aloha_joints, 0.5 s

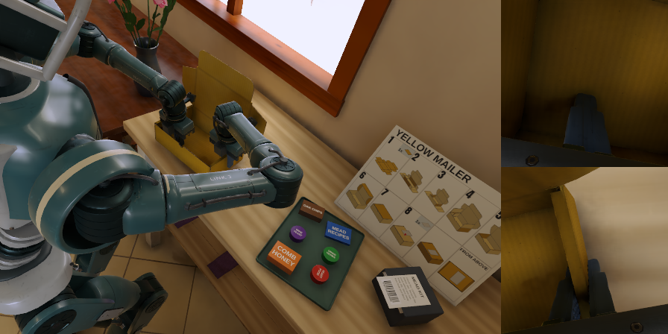R joints 85 30 -100 95 -105 74 -114, 497 -106 37, 17 0 -99, 5 -100 1, 10. L joints 78 27 -96 102 -113 78 -101, 451 71 16, 17 0 -99, 3 -100 1, 0. Torso joints 360. Base. Camera -77 -538 773, 60 36 -71, 66 -73 18
[1.360, 0.477, -1.682, 1.778, -1.968, 1.368, -1.755, 0.00, 1.486, 0.515, -1.753, 1.656, -1.825, 1.295, -1.992, 0.09, 0.360, 0.000, 0.000, 0.000]

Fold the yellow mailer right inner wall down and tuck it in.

[1.345, 0.474, -1.693, 1.761, -1.981, 1.353, -1.757, 0.00, 1.447, 0.584, -1.847, 1.895, -2.312, 1.209, -1.666, 0.06, 0.359, 0.000, 0.000, 0.000]
